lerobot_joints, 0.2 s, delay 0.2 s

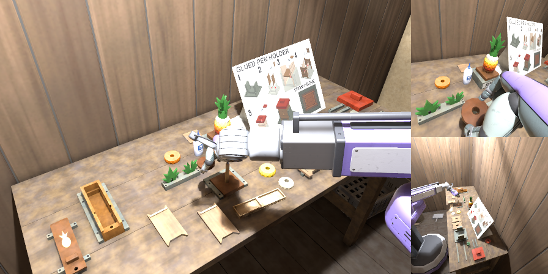R joints -61 81 81 -43 -68 116, 466 503 135, 24 34 -91, 82 -57 0, 23, tips 15 16 122, 14 76 123, 7 32 70, -8 29 65, -17 31 57. Torso joints 697. Base. Camera -182 705 756, 75 -23 -62, -29 -96 -1
{"j1.pos": -60.9, "j2.pos": 81.3, "j3.pos": 80.6, "j4.pos": -43.0, "j5.pos": -67.5, "j6.pos": 116.1, "grip.pos": 25, "thumb_x.pos": 14.7, "thumb_y.pos": 15.9, "thumb_z.pos": 122.2, "index_x.pos": 14.1, "index_y.pos": 76.0, "index_z.pos": 123.1, "middle_x.pos": 7.1, "middle_y.pos": 32.3, "middle_z.pos": 70.1, "ring_x.pos": -7.8, "ring_y.pos": 28.5, "ring_z.pos": 64.9, "little_x.pos": -16.5, "little_y.pos": 31.3, "little_z.pos": 56.6, "t1.pos": 696.8, "forward.pos": 0.0, "left.pos": 0.0, "turn_left.pos": 0.0}

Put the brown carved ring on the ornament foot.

{"j1.pos": -59.7, "j2.pos": 83.2, "j3.pos": 27.6, "j4.pos": -43.7, "j5.pos": -75.8, "j6.pos": 122.3, "grip.pos": 9, "thumb_x.pos": 15.7, "thumb_y.pos": 36.9, "thumb_z.pos": 118.2, "index_x.pos": 18.1, "index_y.pos": 55.0, "index_z.pos": 120.1, "middle_x.pos": 7.1, "middle_y.pos": 32.6, "middle_z.pos": 69.7, "ring_x.pos": -8.0, "ring_y.pos": 29.0, "ring_z.pos": 63.5, "little_x.pos": -16.6, "little_y.pos": 30.5, "little_z.pos": 58.0, "t1.pos": 696.8, "forward.pos": 0.2, "left.pos": 0.1, "turn_left.pos": 0.0}
